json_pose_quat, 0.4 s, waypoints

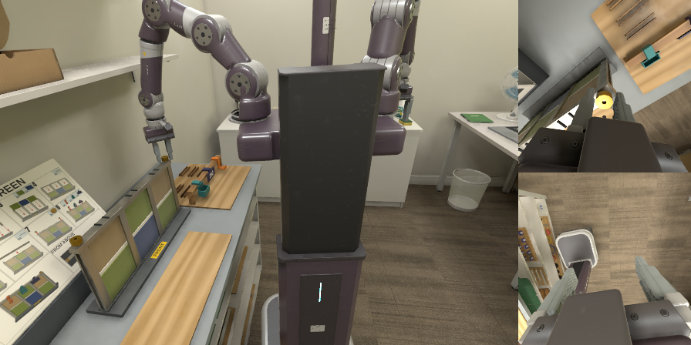R 296 -355 333, 0 0 -100, 0 -100 0, 94. L 179 526 261, 0 0 -100, 52 -85 0, 32. Base. Camera -779 144 683, 88 3 -47, 0 -100 -5
{"right": {"position": [0.296, -0.355, 0.333], "rotation": [0.000, -1.000, 0.000, 0.001], "gripper": 0.094}, "left": {"position": [0.179, 0.526, 0.261], "rotation": [0.000, -0.963, -0.270, 0.000], "gripper": 0.032}, "base": [0.000, 0.000, 0.000]}

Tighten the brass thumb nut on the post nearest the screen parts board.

{"left": {"rotation": [0.000, -0.726, -0.688, 0.001]}}
